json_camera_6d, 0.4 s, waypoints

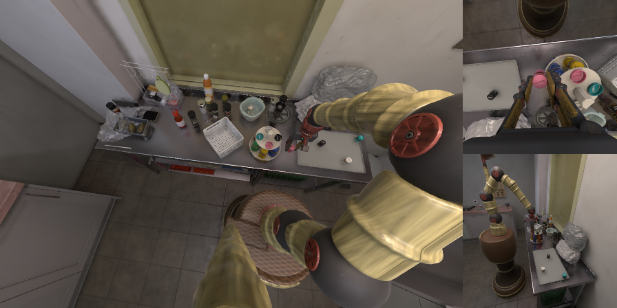R 312 -37 797, 1 35 94, -98 -17 7, 32. Base. Camera 928, 0 -36 -93
{"arm": {"position": [0.312, -0.037, 0.797], "rotation": [-0.185, 0.921, -0.343, -0.983, -0.170, 0.074], "gripper": 0.032}, "base": [0.000, 0.000, 0.000]}

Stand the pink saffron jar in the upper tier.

{"arm": {"position": [0.228, -0.064, 0.787], "rotation": [-0.052, 0.930, -0.365, -0.999, -0.049, 0.017], "gripper": 0.026}, "base": [0.000, 0.000, 0.000]}
